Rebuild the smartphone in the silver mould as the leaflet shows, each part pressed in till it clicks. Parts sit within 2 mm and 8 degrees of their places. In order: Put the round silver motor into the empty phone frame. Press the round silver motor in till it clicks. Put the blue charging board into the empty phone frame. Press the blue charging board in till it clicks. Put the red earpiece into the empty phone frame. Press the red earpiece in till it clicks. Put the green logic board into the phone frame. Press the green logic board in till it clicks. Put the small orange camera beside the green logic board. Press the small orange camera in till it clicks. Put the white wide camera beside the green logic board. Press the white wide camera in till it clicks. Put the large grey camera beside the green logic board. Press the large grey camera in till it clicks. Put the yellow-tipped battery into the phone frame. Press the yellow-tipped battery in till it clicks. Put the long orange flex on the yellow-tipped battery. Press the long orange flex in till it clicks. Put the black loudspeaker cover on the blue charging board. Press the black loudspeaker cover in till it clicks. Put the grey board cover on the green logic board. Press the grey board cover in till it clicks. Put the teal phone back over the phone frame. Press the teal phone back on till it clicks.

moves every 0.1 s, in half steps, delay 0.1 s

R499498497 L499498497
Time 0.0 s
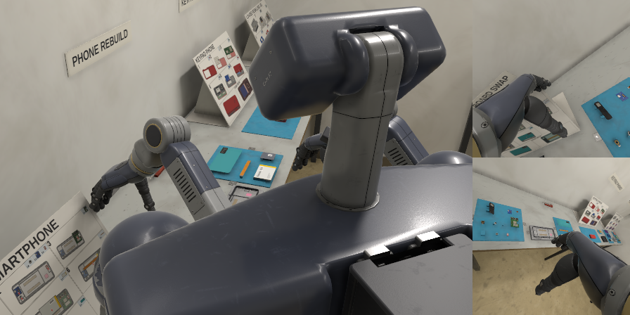C530 R551655491497600500438498579096t515488623i521606624m504606625r487607622l472604602e619655441 L447661466501600502595500468096t515512623i521394624m504394625r487393622l472396602e514655408

R499494497 L499494497
R499480497e499482502 L499482497e499482502
R499464497e499464502 L498466496e499466502
R498452496e498456503 L498452496e498456503
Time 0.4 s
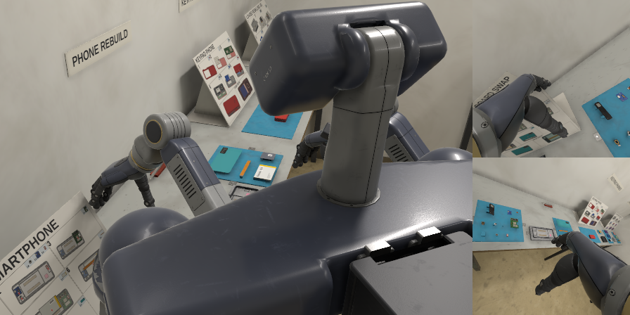C530 R551651491497600500438498579096t515488623i521606624m504606625r487607622l472604602e620651441 L447657466501600502595500468096t515512623i521394624m504394625r487393622l472396602e514650408

R499452495e498456503 L499452495e498456503
R499454497e498456503 L499454497e499456502
R499456497e499458502 L499458497e499458502
R499460497e500460500 L499460497e500460500
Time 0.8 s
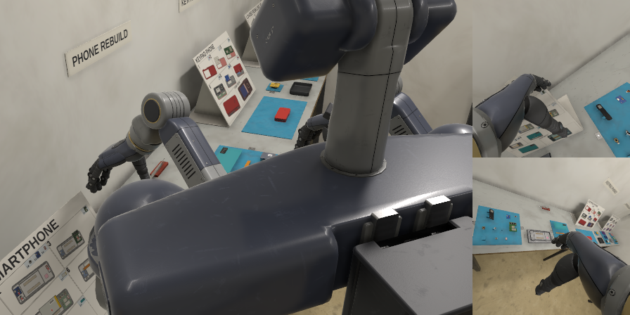C530 R552639491497600500438498579096t515488623i521606624m504606625r487607622l472604602e619641442 L447645466501600502595500468096t515512623i521394624m504394625r487393622l472396602e514641409

R498466496e499466497 L499468497e499464497
R498480496e500476493 L499480497e499474495
Re500492496
hold
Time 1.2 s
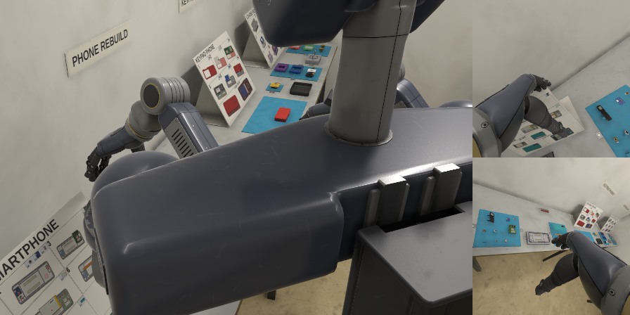C530 R551636491497600500438498579096t515488623i521606624m504606625r487607622l472604602e619636441 L447642466501600502595500468096t515512623i521394624m504394625r487393622l472396602e514635408

hold
hold
hold
B499497502
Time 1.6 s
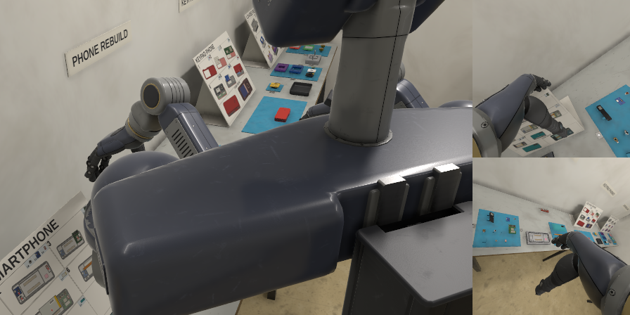C530 R551636491497600500438498579096t515488623i521606624m504606625r487607622l472604602e619636441 L447642466501600502595500468096t515512623i521394624m504394625r487393622l472396602e514635408

B497487509
B495473518
B493461525
B491454530
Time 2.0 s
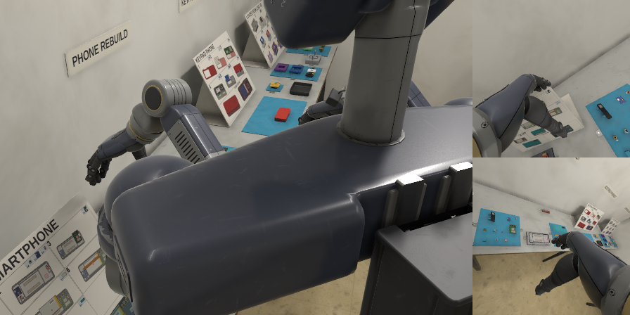C530 R555636494497600500433498575096t515488623i521606624m504606625r487607622l472604602e626636447 L453642463501600502597500474096t515512623i521394624m504394625r487393622l472396602e522635409

B490451532
B491453531
B492460527
B494470521
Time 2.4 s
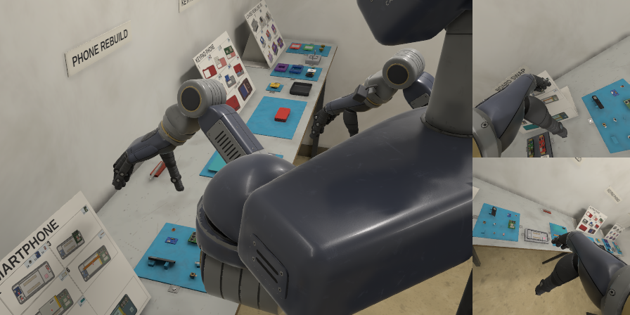C530 R564636500496600499427498568096t515488623i521606624m504606625r487607622l472604602e637636459 L465642459500600502599500483096t515512623i521394624m504394625r487393622l472396602e537635412

B497483512
B500494504
B502496503
B505490508
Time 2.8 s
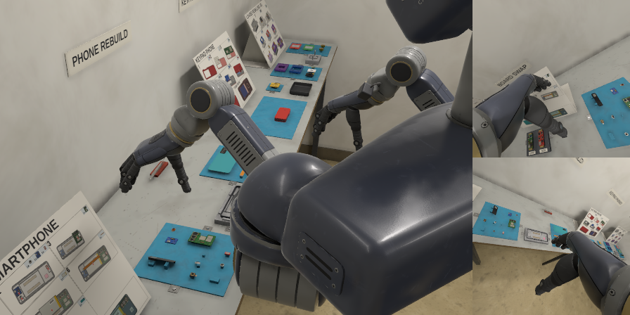C530 R563636501497600500426498567096t515488623i521606624m504606625r487607622l472604602e639636464 L465642459500600502599500485096t515512623i521394624m504394625r487393622l472396602e540635413

B508483512
B510477516
B512471520
B515466524
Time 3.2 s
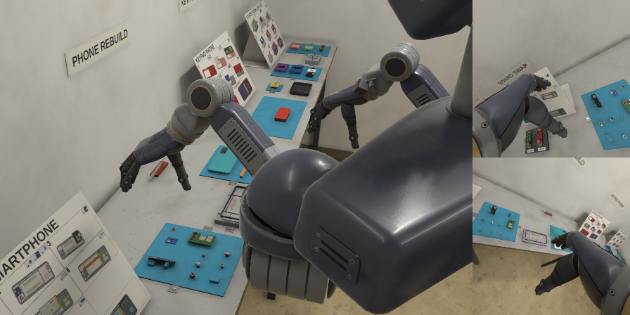C530 R563636510497600499423498563096t515488623i521606624m504606625r487607622l472604602e640636475 L467642462500600502599500490096t515512623i521394624m504394625r487393622l472396602e544635420

B517462528
B519457531
B522453534
B524450537
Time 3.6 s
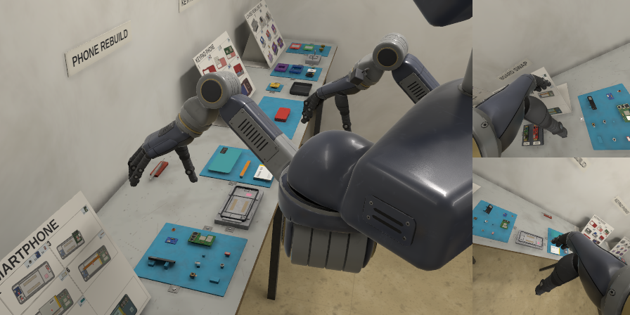C530 R559636528497600499416498554096t515488623i521606624m504606625r487607622l472604602e640636499 L469642470500600502600500501096t515512623i521394624m504394625r487393622l472396602e550635435

B525446539
B526443541
B527442543
B528440544
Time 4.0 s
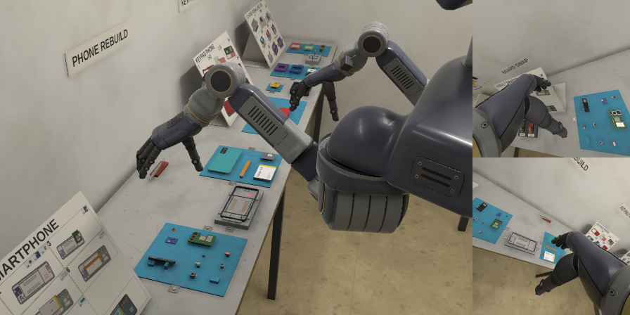C530 R553636549497600498410498543096t515488623i521606624m504606625r487607622l472604602e637636530 L471642480500600502599500514096t515512623i521394624m504394625r487393622l472396602e556635455

B529439544
B530438545
B529438545
B529439544
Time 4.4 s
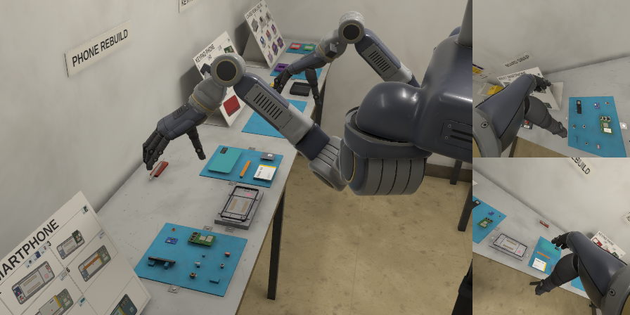C530 R543636571497600498405498530096t515488623i521606624m504606625r487607622l472604602e629636564 L472642491499600502596500527096t515512623i521394624m504394625r487393622l472396602e559635478

B528441543
B527442542
B526444541
B525447539
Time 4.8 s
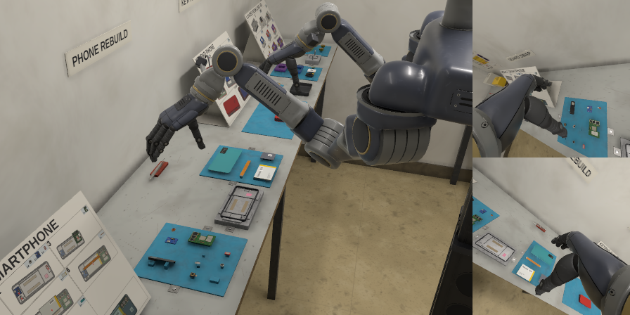C530 R531636589498600498401498517096t515488623i521606624m504606625r487607622l472604602e617636594 L471642501499600502592500540096t515512623i521394624m504394625r487393622l472396602e559635500

B523451536
B521454533
B519458530
B516463527
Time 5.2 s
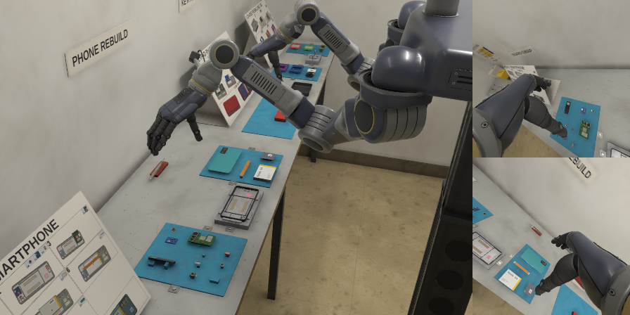C530 R520636603498600497400498507096t515488623i521606624m504606625r487607622l472604602e605636617 L469642509499600502587500549096t515512623i521394624m504394625r487393622l472396602e557635517

B514468523
B512473519
B509479515
B507485511
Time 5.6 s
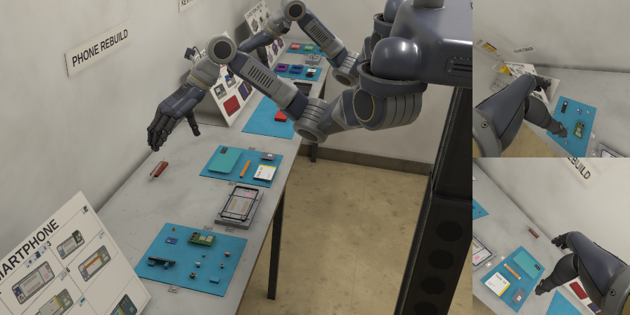C530 R514636609498600497400498502096t515488623i521606624m504606625r487607622l472604602e597636630 L468642513499600502585500553096t515512623i521394624m504394625r487393622l472396602e555635527

B504491507
hold
hold
hold
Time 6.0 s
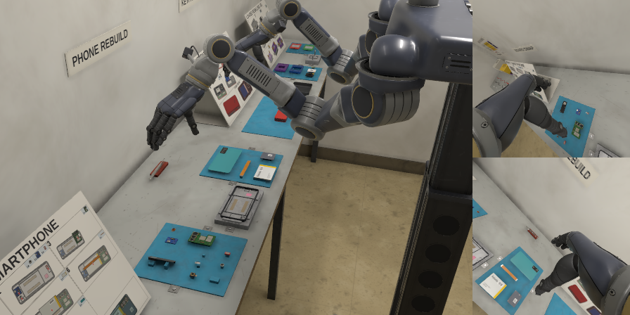C530 R513636610498600497400498501096t515488623i521606624m504606625r487607622l472604602e595636632 L468642513499600502584500554096t515512623i521394624m504394625r487393622l472396602e555635529

hold
hold
hold
hold
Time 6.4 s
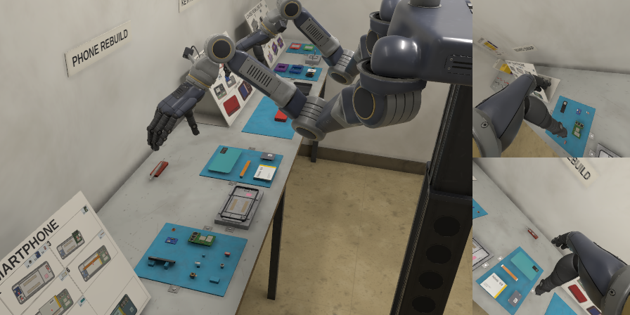C530 R513636610498600497400498501096t515488623i521606624m504606625r487607622l472604602e595636632 L468642513499600502584500554096t515512623i521394624m504394625r487393622l472396602e555635529

hold
hold
R502498497 Lm500501500
Li498500500m500515500r500508501l500501501
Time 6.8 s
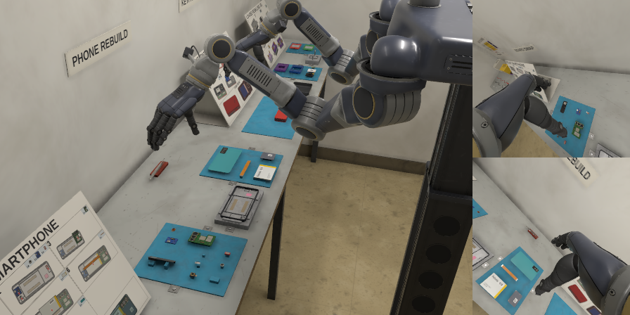C530 R513636610498600497400498501096t515488623i521606624m504606625r487607622l472604602e595636632 L468642513499600502584500554096t515512623i521394624m504395625r487393622l472396602e555635529

Li496500500m500547485r500538496l502520507
Li495500500m501554465r502562471l505552498
Lm502539454r503552451l507561471
Li498500500m502516466r503524452l505539452
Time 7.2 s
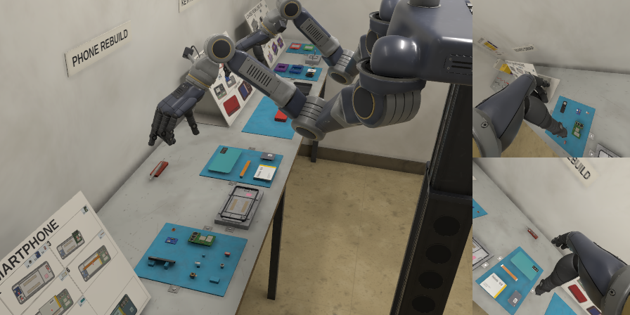C530 R513636610498600497400498501096t515488623i521606624m504606625r487607622l472604602e595636632 L468642513499600502584500554072t515512623i516396624m505454584r490459582l478458587e555635529

Lr501504474l502512465
Ll500499484
hold
Rt505503501i500503499 Ll500499497
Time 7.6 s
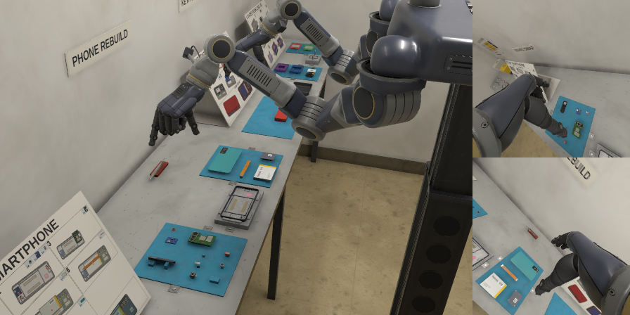C530 R513636610498600497400498501096t515488623i521606624m504606625r487607622l472604602e595636632 L468642513499600502584500554072t515512623i515394624m506457575r490460567l479461561e555635529

Rt534524502i501513494m500508499r500503499
Rt556554489i503522488m500522494r499512496l498504497
Rt551579468i505531477m500535486r497524488l494507495
Rt513586454i504523481m500534481r496527484l491513489
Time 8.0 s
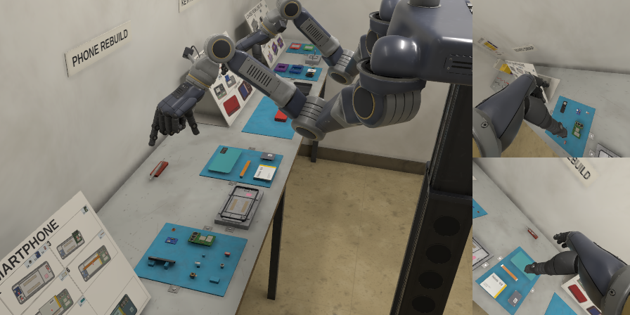C530 R513636610498600497400498501065t579555604i525633608m504637616r485626614l468607600e595636632 L468642513499600502584500554072t515512623i515394624m506457575r490460567l478461560e555635529

Rt484563462m501519487l491515486
Ri501506493m501509492r498510492l494511489
Rt490508497i499501499m500502498r499504496l497505494
Rt497494506i494480515m499479514r500493505l499502498
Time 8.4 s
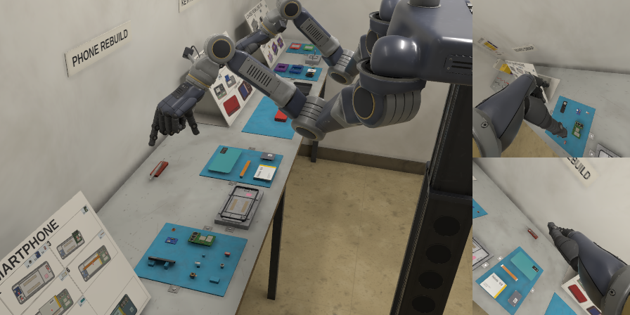C530 R513636610498600497400498501028t559601577i525637605m504650606r483640603l462618591e595636632 L468642513499600502584500554072t515512623i515394624m506457575r490460567l478461560e555635529

Rt494480512i491447525m499430518r502455518l501481511
Rt483467510i493424518m501402484r505413499l509441508
Rt472458500i498436504m503424457r506416461l515425480
Rt472463493m502467458r505452451l512447458
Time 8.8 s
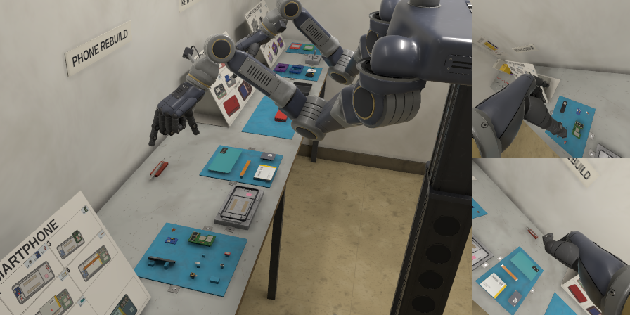C530 R513636610498600497400498501000t536562586i517554626m506546588r489544588l472545587e595636632 L468642513499600502584500554072t515512623i515394624m506457575r490460567l478461560e555635529

Rt482477494l509483463
Rt492491496m500498493
Rt495498497m500500495r500500494l501501495
Rt497498499i500498499
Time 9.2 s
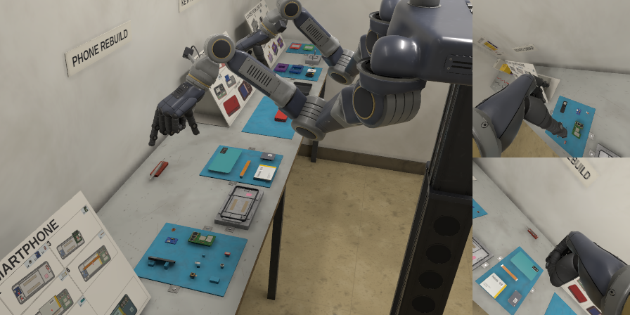C530 R513636610498600497400498501000t523546581i517549625m506543576r490540570l478539560e595636632 L468642513499600502584500554072t515512623i515394624m506457575r490460567l478461560e555635529

Rt498498499r500501496l500500499 L501500494497500501500
L500502484496498500500
Ri500499500 L499504474491496499500
Ri500498500 L498504467488494500500
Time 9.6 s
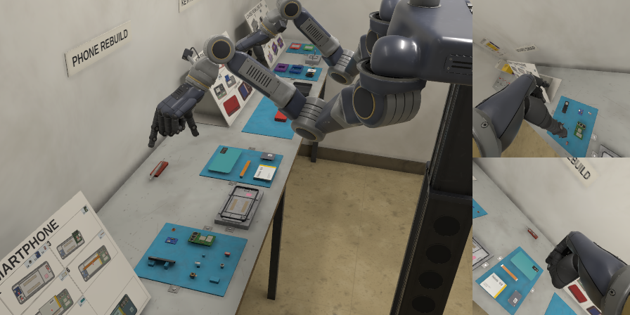C530 R513636610498600497400498501000t521544581i517548624m506543574r490541566l478539560e595636632 L468642510499600498583502556072t515512623i515394624m506457575r490460567l478461560e554636528

Ri500499500 L499506458483492502500e490522481
Ri500501500 L499506449478492501500e487528474
L502508441477490500500e488528472
L503508435475488499500e489528471
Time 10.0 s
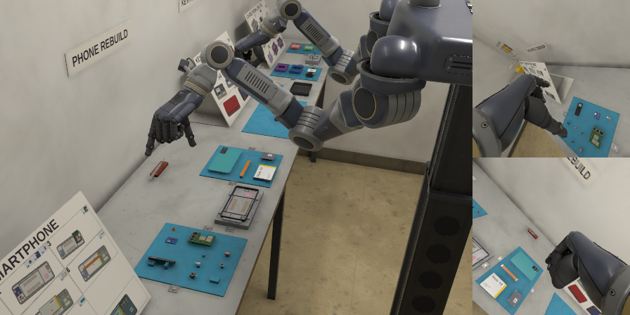C530 R513636610498600497400498501000t521544580i518546624m506543574r490541566l478539560e595636632 L467644499499598482579512560072t515512623i515394624m506457575r490460567l478461560e552642523

Ri500502501 L505506427469488498500e489532466
Ri500502501 L505504422464488498500e491536460
L510504418462486499500e494538455
L515502414460484498500e497538450
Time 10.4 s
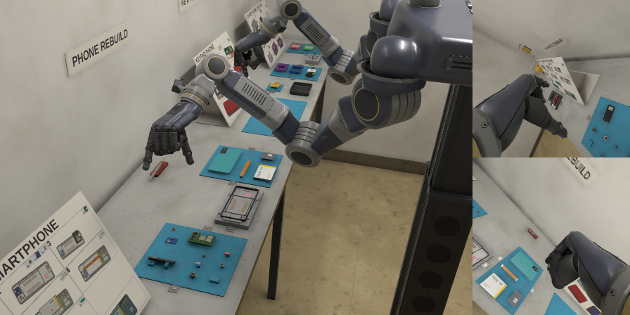C530 R513636610498600497400498501000t521544580i518547624m506543574r490541566l478539560e595636632 L468645481503590457573527562072t515512623i515394624m506457575r490460567l478461560e550650514

L520500412458484497500e499540446
L525498413455484495500e503542442
L530494416451484493500e508540438
L534494420449484492500e516538436
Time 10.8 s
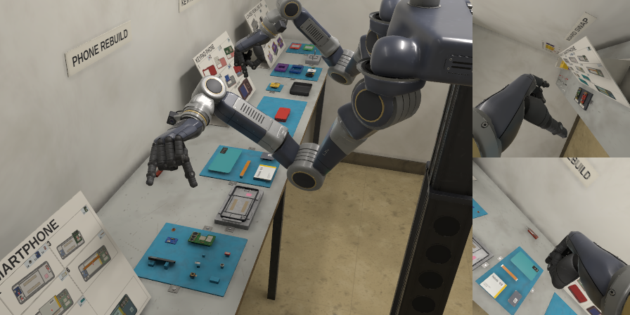C530 R513636610498600497400498501000t521544580i518547624m506543574r490541566l478539560e595636632 L474643461513570430567546558072t515512623i515394624m506457575r490460567l478461560e551659501

L539494423448484491500e524538433
L544494431446486490500e530536432
L548494440445486487500e537532431
L550498448444488484500e545528434
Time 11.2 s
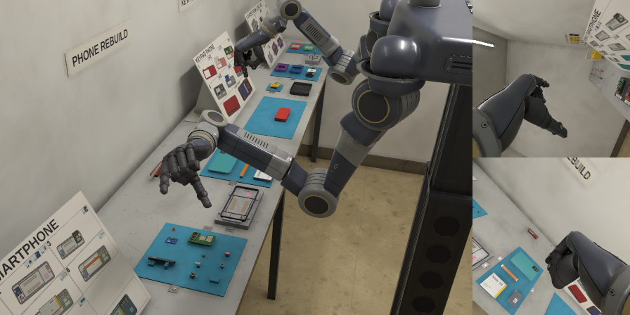C530 R513636610498600497400498501000t521544580i518547624m506543574r490541566l478539560e595636632 L485640444528529408566563540072t515512623i515394624m506457575r490460567l478461560e559667486

L553502459445490483500e555524437
L556504470445492480500e562518441
L555506481445496480500e569512445
L534500497445510483500e574504452
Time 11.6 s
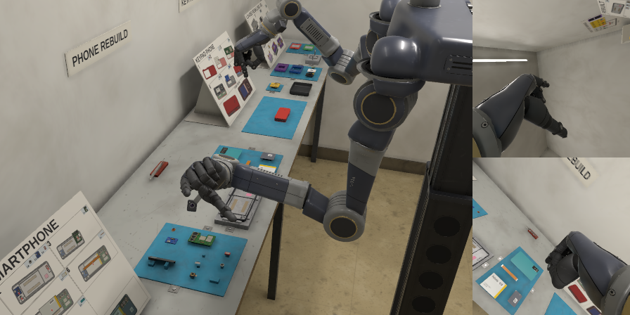C530 R513636610498600497400498501000t521544580i518547624m506543574r490541566l478539560e595636632 L496640439533489406573565519072t515512623i515394624m506457575r490460567l478461560e573671472

L489480519452536491500
L443462539470558499500
L420452551485566503500
L415448555494568503500
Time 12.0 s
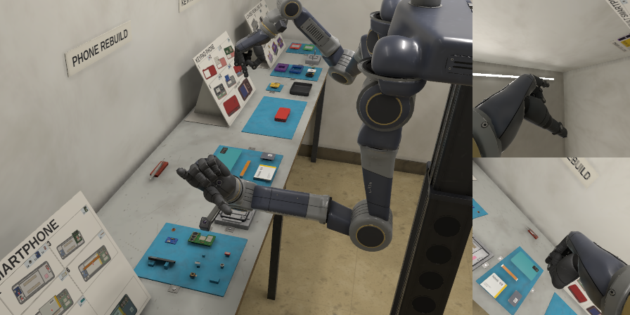C530 R513636610498600497400498501000t521544580i518547624m506543574r490541566l478539560e595636632 L482630448491463407571563468072t515512623i515394624m506457575r490460567l478461560e582671467

L421450561496568500500
L429454568498566496500
L438462573499562490500
L447472573499560486500
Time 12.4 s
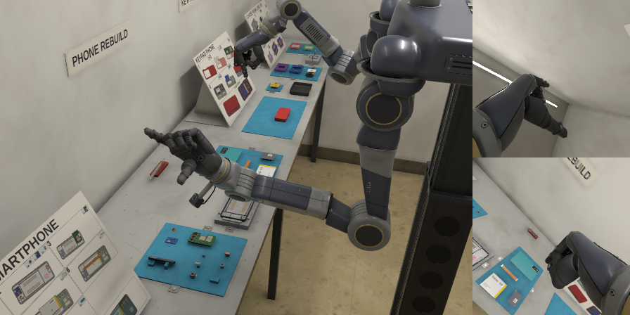C530 R513636610498600498400498501000t521544580i518547624m506543574r490541566l478539560e595636632 L466622462452463420553560440072t515512623i515394624m506457575r490460567l478461560e581671468

L455482574499558481500e491502495
L464490571500554477500e491502492
L467496573502556469500
L477502565506552466500
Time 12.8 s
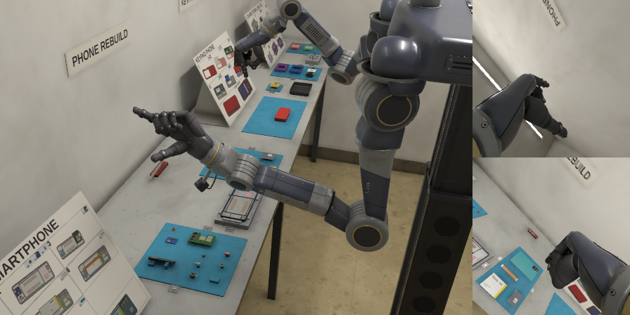C530 R513636610498600497400498501000t521544580i518547624m506543574r490541566l478539560e595636632 L456622481416478450534551421072t515512623i515394624m506457575r490460567l478461560e579672467

L490502550509542468500
L496498535513536469500
L500498523516534468500
L502510508515530465500
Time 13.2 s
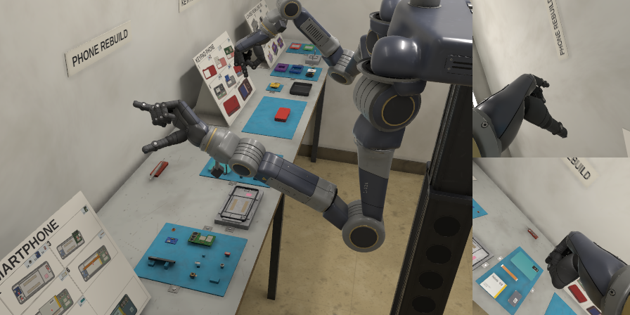C530 R513636610498600497400498501000t521544580i518547624m506543574r490541566l478539560e595636632 L454624489404505473525552419072t515512623i515394624m506457575r490460567l478461560e576672467

L503528490515524462500
L503552474512518459500
L505574459510512455500
L512586451509508452500
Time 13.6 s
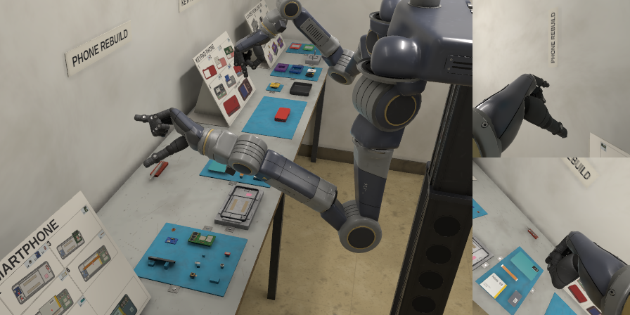C530 R513636610498600497400498501000t521544580i518547624m506543574r490541566l478539560e595636632 L455638483408538487532550420072t515512623i515394624m506457575r490460567l478461560e574671466

L520590449509506452500e498500508
L529586450511506453500e497500510
L538578455514506455500e497500505
L543568458514506460500e498500503
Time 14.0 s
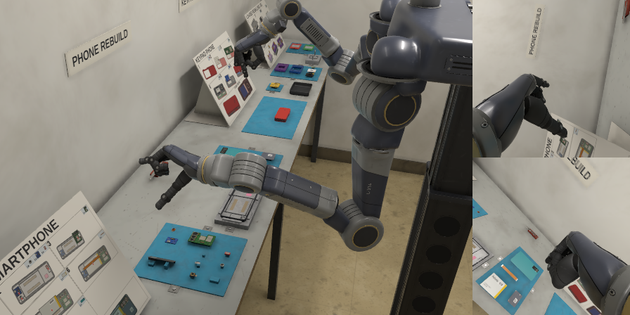C530 R513636610498600497400498501000t521544580i518547624m506543574r490541566l478539560e595636632 L461656474424565494544545422072t515512623i515394624m506457575r490460567l478461560e574672468

L549560463513506461500e498500503
L553552468514506464500e496500502
L553544473516506468500e496500502
L552538477515506470500e496498502
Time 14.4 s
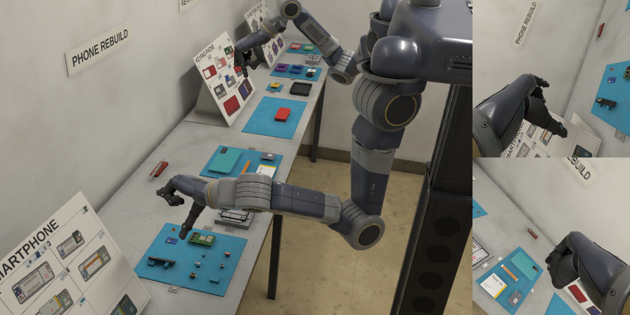C530 R513636610498600497400498501000t521544580i518547624m506543574r490541566l478539560e595636632 L473669467444582506551541424072t515512623i515394624m506457575r490460567l478461560e575672469

L552532481514506471500e496498502
L549526482514506476500e495500501
L547520486512506479500
L545516486511506481500
